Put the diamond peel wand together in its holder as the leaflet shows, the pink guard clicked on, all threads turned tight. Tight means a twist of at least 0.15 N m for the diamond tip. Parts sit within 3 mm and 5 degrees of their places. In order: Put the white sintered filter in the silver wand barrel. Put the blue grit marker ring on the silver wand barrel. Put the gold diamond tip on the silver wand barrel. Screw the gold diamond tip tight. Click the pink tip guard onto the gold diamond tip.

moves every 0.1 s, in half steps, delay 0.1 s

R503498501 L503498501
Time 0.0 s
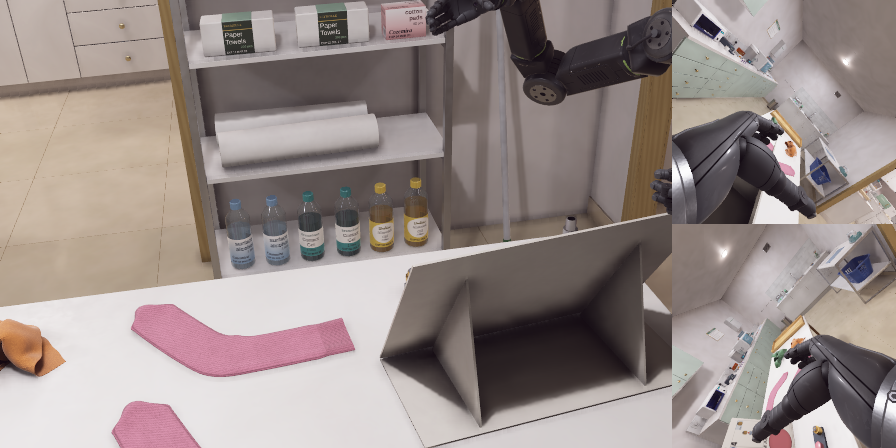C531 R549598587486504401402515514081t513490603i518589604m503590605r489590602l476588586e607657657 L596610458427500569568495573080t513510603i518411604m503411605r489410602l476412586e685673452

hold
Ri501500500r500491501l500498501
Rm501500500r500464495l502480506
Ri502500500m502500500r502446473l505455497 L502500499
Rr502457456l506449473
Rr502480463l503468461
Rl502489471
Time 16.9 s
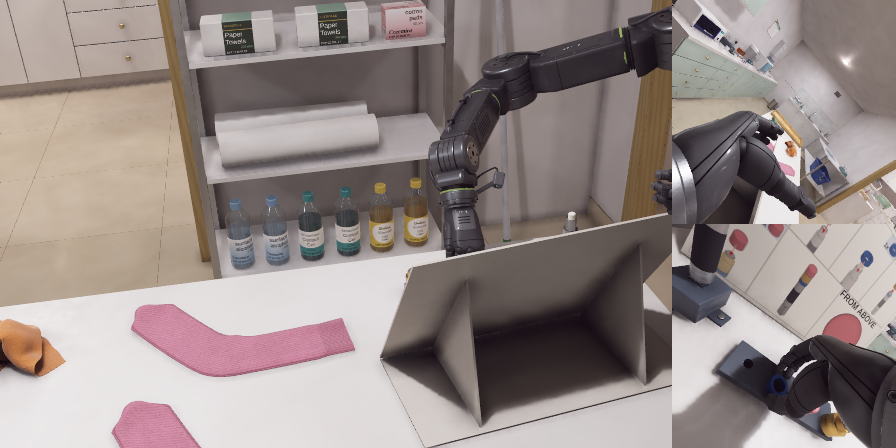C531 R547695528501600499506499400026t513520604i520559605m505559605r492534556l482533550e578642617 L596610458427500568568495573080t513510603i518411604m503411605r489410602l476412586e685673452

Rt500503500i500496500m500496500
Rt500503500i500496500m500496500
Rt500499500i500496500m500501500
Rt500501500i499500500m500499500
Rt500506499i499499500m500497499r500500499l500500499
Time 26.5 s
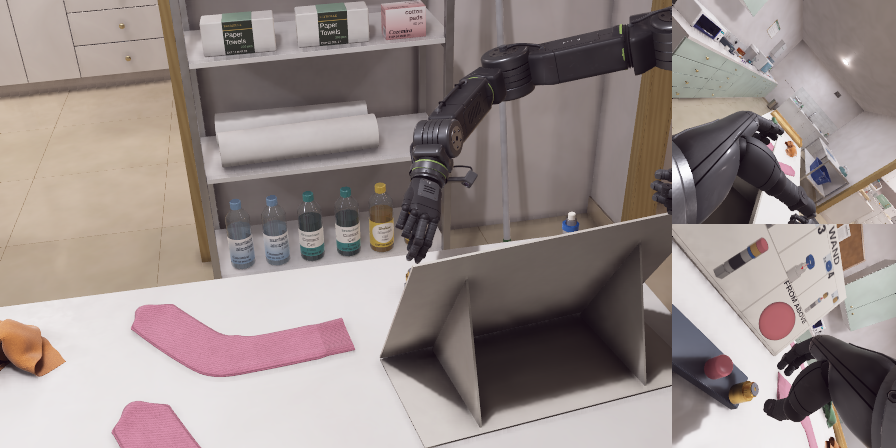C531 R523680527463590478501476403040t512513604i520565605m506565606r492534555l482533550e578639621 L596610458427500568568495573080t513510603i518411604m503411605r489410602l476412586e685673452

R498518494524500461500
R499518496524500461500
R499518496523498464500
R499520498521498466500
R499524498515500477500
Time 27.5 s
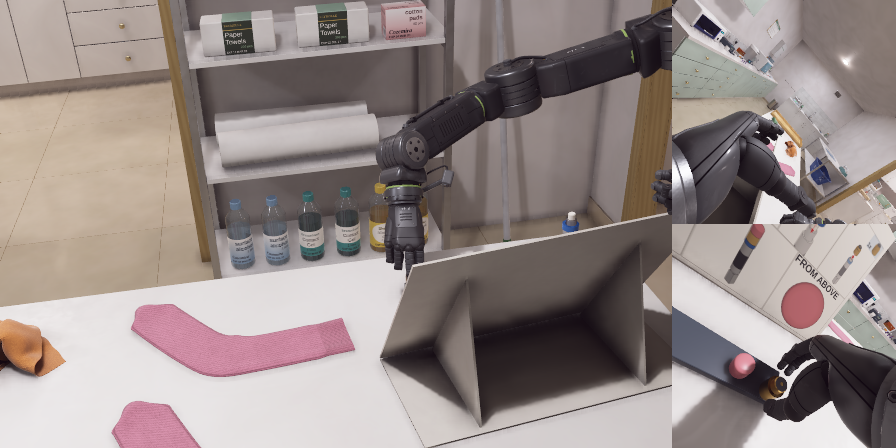C531 R523691526500600500497500400040t512513604i520565605m506565606r492534555l482533550e576639598 L596610458427500568568495573080t513510603i518411604m503411605r489410602l476412586e685673452

hold
Rt500503500i500497500m500497500
R503498503t500505500i500495500m500494500
Rt500505500
Rt500504500i500495500m500494500
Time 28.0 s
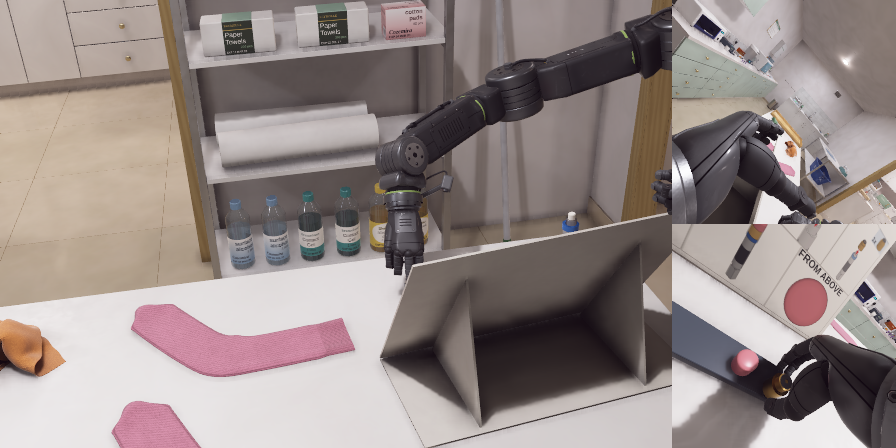C531 R522693526500600500497500400035t513515604i520563605m506563606r492534555l482533550e576640597 L596610458427500568568495573080t513510603i518411604m503411605r489410602l476412586e685673452

Rt500504500i500495500m500494500
Rt500504500i500495500m500494500
Rt500504500i500495500m500494499
Rt500501500i500495500
Rt500499500i500495500m500499499
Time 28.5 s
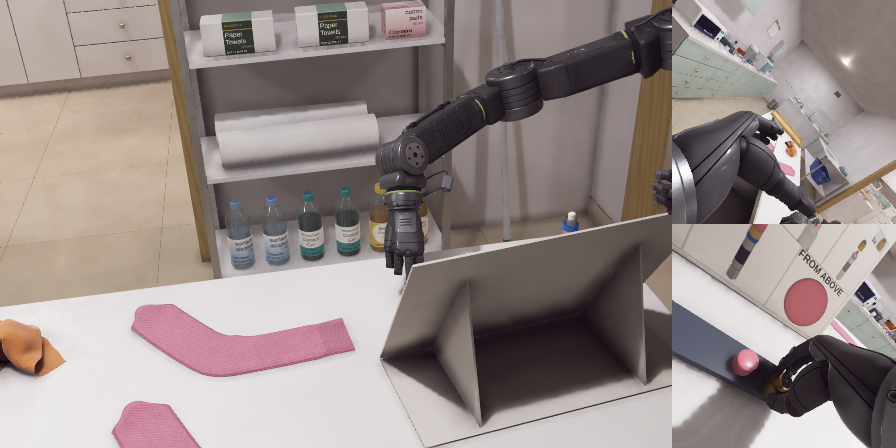C531 R523693526500600500497500400022t513520604i520555605m506555606r492534555l482533550e576640597 L596610458427500568568495573080t513510603i518411604m503411605r489410602l476412586e685673452

Rt500503500i500499500m500498500
Rt501509498i500499499m499497499r500500499
Rt501512498i499499499m499496499r500500497l500500498
Rt501510498i499497499
Ri499495499m500494498l501500498
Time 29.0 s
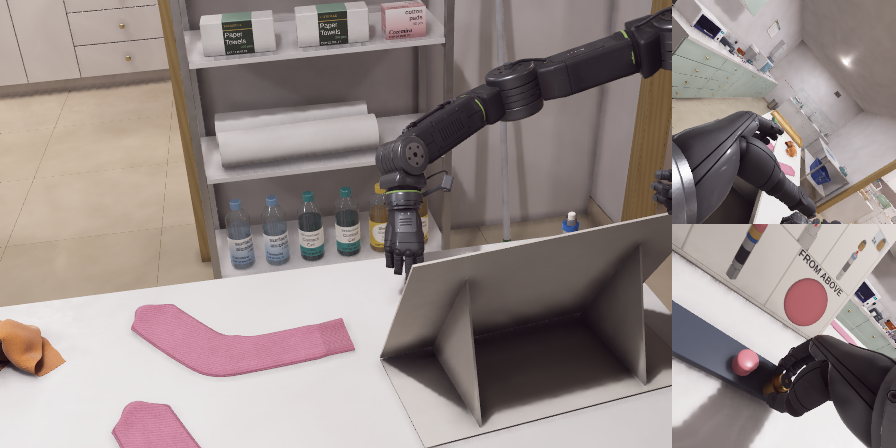C531 R522693526500600500497500400020t513521604i520554605m505553606r492534554l482533549e576640597 L596610458427500569568495573080t513510603i518411604m503411605r489410602l476412586e685673452

Rr500500498l501501498
Rt500509498r500500498
hold
Rm500495498r500500498l500500498
hold
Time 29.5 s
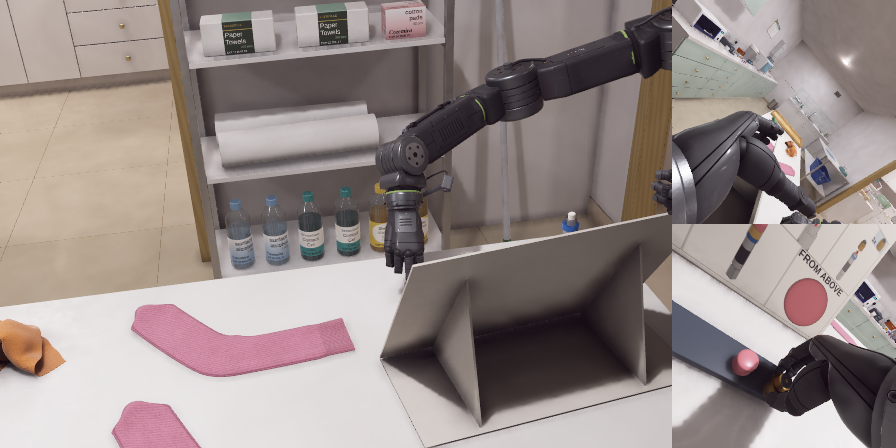C531 R523693526500600500497500400019t513521605i520554605m505553606r492534551l483534546e576640597 L596610458427500568568495573080t513510603i518411604m503411605r489410602l476412586e685673452

R503488501
R503466501r500501498l500501498
R511444502500496500500e492470514
R526428501500488500500
R549424500500476500500
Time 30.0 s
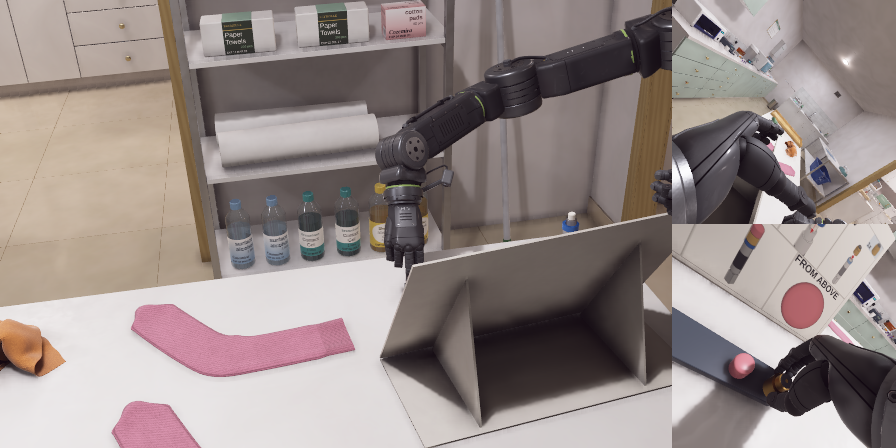C531 R523689526500600500498500400019t513521605i520554605m505553606r492535548l482535543e576638599 L596610458427500569568495573080t513510603i518411604m503411605r489410602l476412586e685673452

R572430498500466500500t500510498m500494498r499501499
R587438499500458500500t500512497i499494498
R595442498500454500500t500513496m500493497
R597444497499452498500
R599444496501452497500e499478513
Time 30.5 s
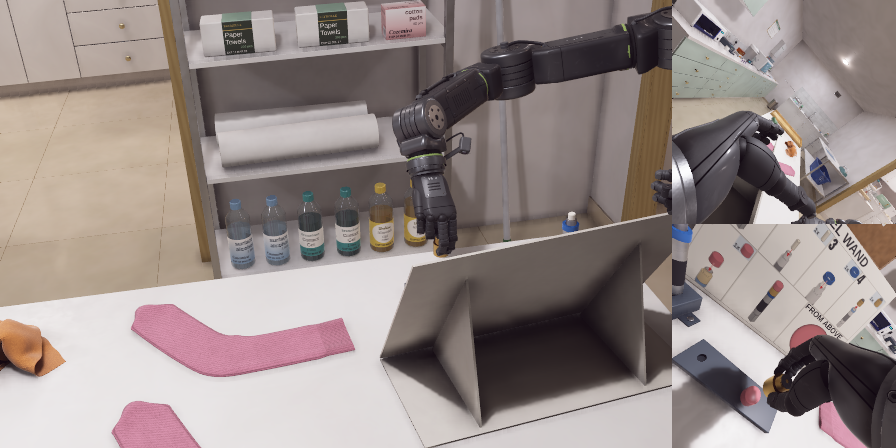C531 R536675525499600500520500402019t512522604i520553605m505553606r491536547l482535543e575633606 L596610458427500569568495573080t513510603i518411604m503411605r489410602l476412586e685673452

R597444497501450497500t501513497e496464506
R599446496502450499500e494448502
R599444496499450498500e496444500
R599446496499452498500e497438497 Le500498500
R597446497501452497500e500436489
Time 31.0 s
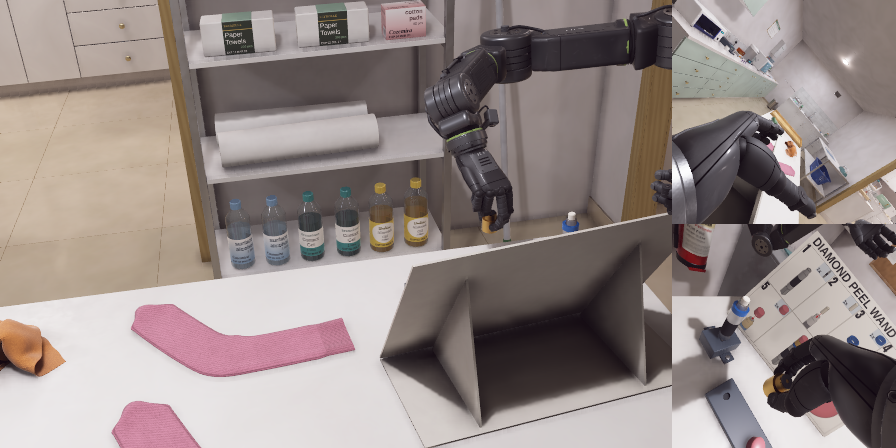C531 R556664524498600500552501415019t512521604i520553605m506553605r491536547l482535543e574625609 L596610458427500569568495573080t513510603i518411604m503411605r489410602l476412586e685673452

R597450497501452497500e501436487 Le497502499
R591458497502454499500e503440480
R580470497499454498500e503452480
R572486498499454498500e503468473
R566498499499454498500e502482471
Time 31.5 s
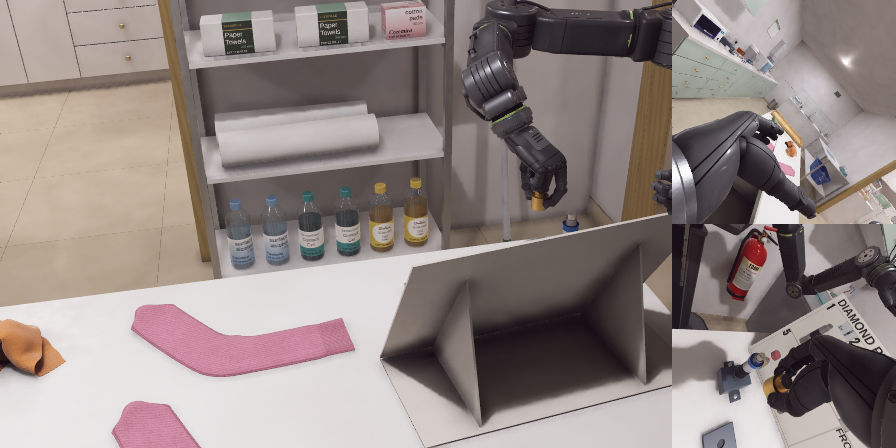C531 R574655523499600500577501436019t512521604i520553605m506553605r491536547l482535543e574612607 L596610458427500569568495573080t513510603i518411604m503411605r489410602l476412586e685673452

R558508499502458499500e502484467
R547518499502466499500e502490471
R532520501500476500500e501496480
hold
Rt502513497
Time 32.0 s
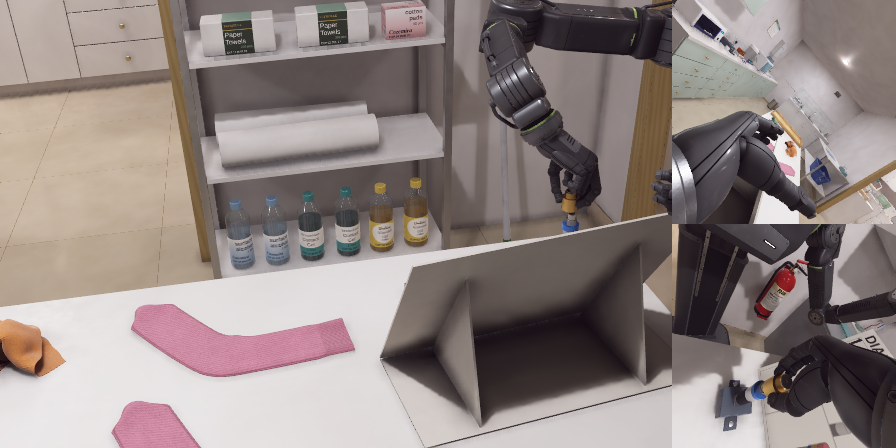C531 R585657523499600500591501459019t512521604i520553605m506553605r491536547l482535543e575609602 L596610458427500568568495573080t513510603i518411604m503411605r489410602l476412586e685673452

hold
hold
R501510502499500498500
R499520503497500499500
R500524504t501509498i499496499m500495498
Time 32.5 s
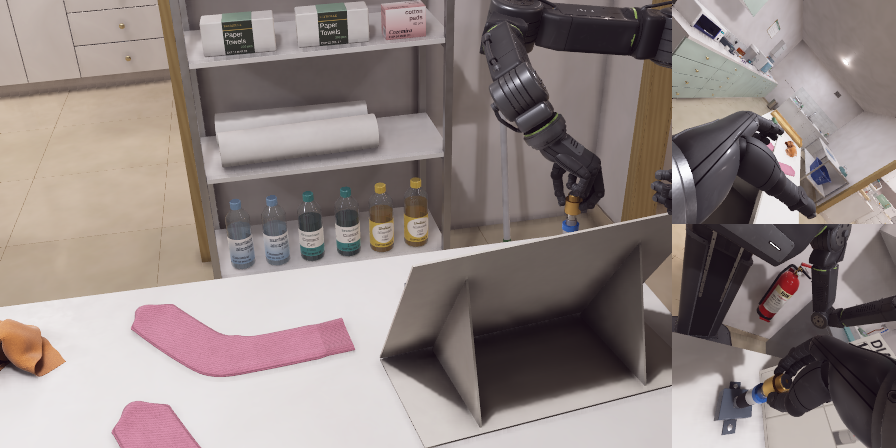C531 R586658523500600500592500461019t513521604i520553605m506553605r491536547l482535543e575609602 L596610458427500568568495573080t513510603i518411604m503411605r489410602l476412586e685673452

R500520504
hold
Rt501510498
hold
hold
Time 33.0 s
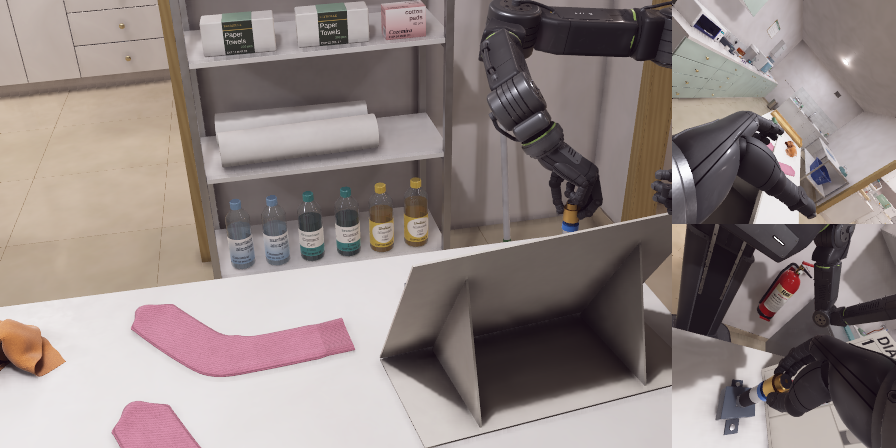C531 R586662523500600498592500461019t513521605i520553605m506553605r491536547l482535543e574612602 L596610458427500568568495573080t513510603i518411604m503411605r489410602l476412586e685673452

hold
R503502501502500499500t501515496i499494498m499493498
R503504501506500500500t501517495i499493498m499492497
Ri499492498
R501502502504506500500t501516496i499493498
R501502502500540500500
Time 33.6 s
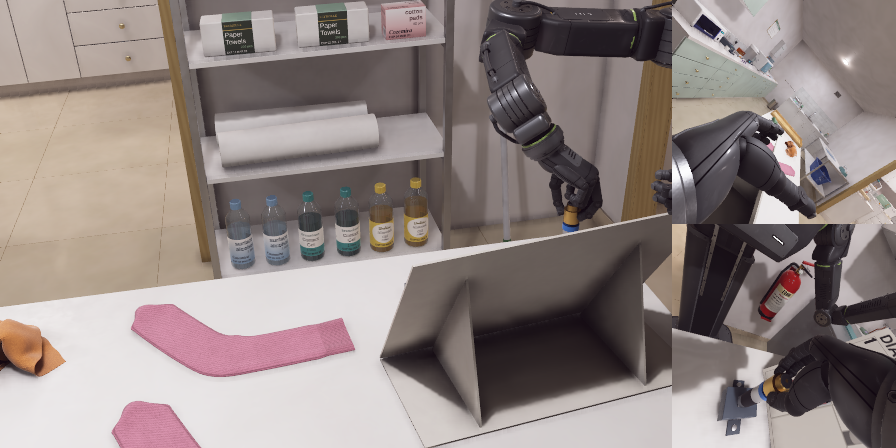C531 R586662523500600501592500461019t513522604i520553605m505553605r491536547l482535543e574612601 L596610458427500568568495573080t513510603i518411604m503411605r489410602l476412586e685673452

R499502503500580500500i499492498e503478559
R499502503500614500500t501519494i499492497m500491496
R499502503500628500500t502521493i499491497e517436573
R499502503498632501500t502522493i498491497m500490496
R499500503496630501500e540380521
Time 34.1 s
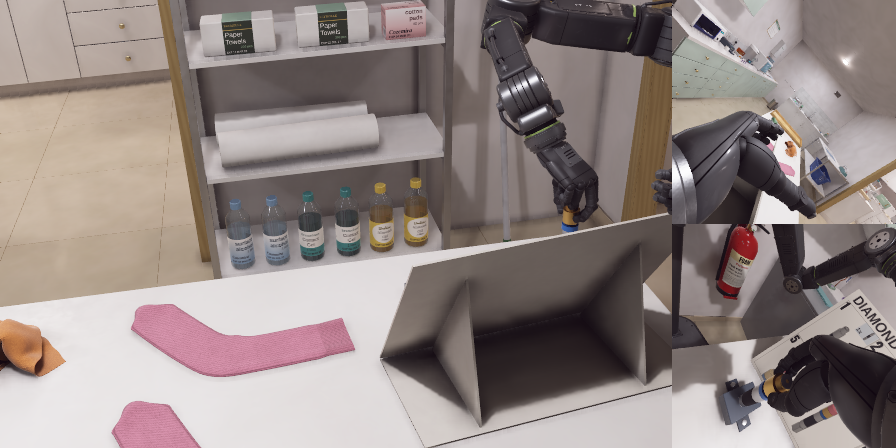C531 R586663523500600503560502420018t512522604i520553605m505553605r491536547l482535543e575606611 L596610458427500569568495573080t513510603i518411604m503411605r489410602l476412586e686673452

R500500504496620500500t503521493
R502500506497608499500e542398480
R505502507499604498500e520452480
R501502504498612501500
R499500503496622501500
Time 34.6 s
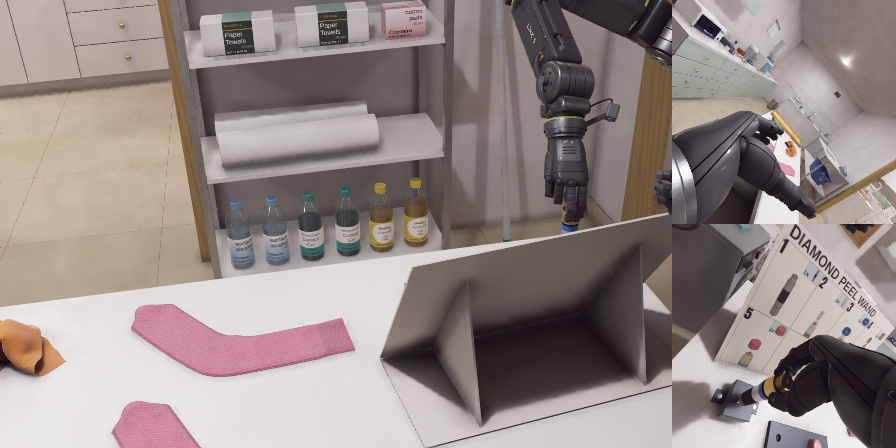C531 R585663523502600502481502402018t511522604i520553605m506553605r491536547l482535543e583585612 L596610458427500569568495573080t513510603i518411604m503411605r489410602l476412586e685673452

R499500503497630503500e500492427
R501500502497632503500e512480401
R503500501499632503500e528464382
R503500501501632502500e547454371
R503500503501632502500e568444365
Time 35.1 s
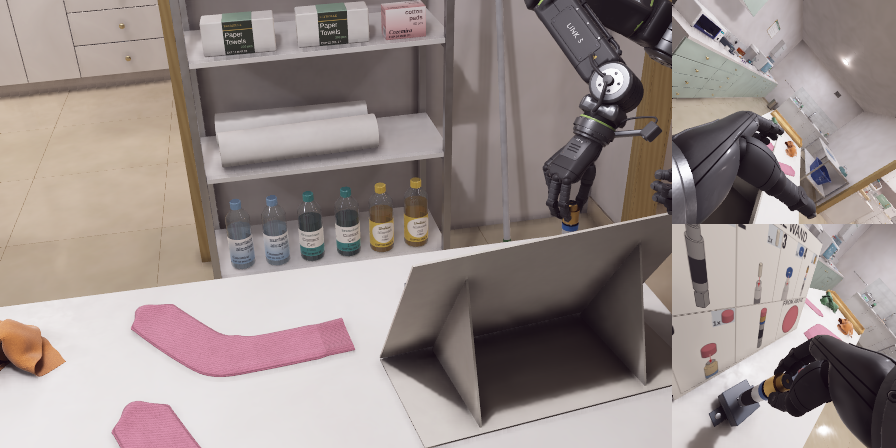C531 R585663523502600499412502453018t511522604i520553605m506553605r491536547l482535543e584583599 L596610458427500568568495573080t513510603i518411604m503411605r489410602l476412586e685673452

R504500505503634503500e586444365
R504500505501634504500t504521493i499490497e576466379
R503500503501618504500t503513496i499494498m499493497
R503500503501578502500t500502500i500499500m500499500
R501500504t500499500i499501500m500501500
